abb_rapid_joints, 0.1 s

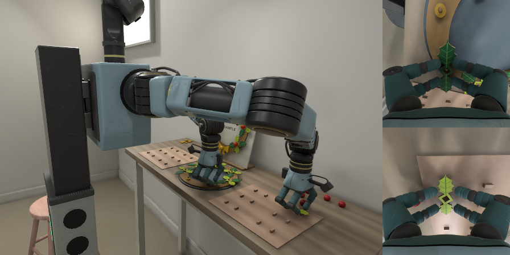R joints 92 72 -115 96 -92 67 24, 446 -404 0, 0 0 -100, -100 0 0, 25, tips 19 -21 109, 19 21 109, -19 21 109, -19 -21 109. L joints 85 -12 -106 84 -94 76 117, 326 -136 13, 1 3 -100, 94 34 2, 16, tips 19 17 109, 19 -16 108, -19 -16 108, -19 16 109. Torso joints 686. Base. Camera -178 -749 397, 56 80 -22, 82 -57 1
T_ROB_R: MoveAbsJ [92.0,72.3,-115.0,96.2,-92.3,67.0,24.1], vmax, fine, tool0;
T_ROB_R: g_MoveTo 25.0;
T_ROB_R: Set_thumb [18.6,-20.6,108.7];
T_ROB_R: Set_index [18.6,20.6,108.8];
T_ROB_R: Set_middle [-18.6,20.9,108.8];
T_ROB_R: Set_ring [-18.6,-20.5,108.8];
T_ROB_L: MoveAbsJ [84.8,-12.1,-106.5,83.8,-93.9,76.0,117.0], vmax, fine, tool0;
T_ROB_L: g_MoveTo 16.4;
T_ROB_L: Set_thumb [18.6,16.8,109.4];
T_ROB_L: Set_index [18.6,-15.8,108.2];
T_ROB_L: Set_middle [-18.6,-16.0,107.7];
T_ROB_L: Set_ring [-18.6,16.3,108.7];
Set_torso [686.4];
Set_base [0.0,0.0,0.0];

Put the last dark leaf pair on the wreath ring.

T_ROB_R: g_MoveTo 25.1;
T_ROB_R: Set_thumb [18.6,-19.9,108.6];
T_ROB_R: Set_index [18.6,20.7,108.7];
T_ROB_R: Set_middle [-18.6,21.0,108.7];
T_ROB_R: Set_ring [-18.6,-20.0,108.7];
T_ROB_L: MoveAbsJ [83.9,-12.5,-107.5,82.9,-94.6,75.2,116.8], vmax, fine, tool0;
T_ROB_L: g_MoveTo 1.5;
T_ROB_L: Set_thumb [18.6,15.1,108.7];
T_ROB_L: Set_index [18.6,-12.8,106.8];
T_ROB_L: Set_middle [-18.6,-13.7,107.1];
T_ROB_L: Set_ring [-18.6,13.7,106.9];
Set_base [0.0,0.1,0.0];
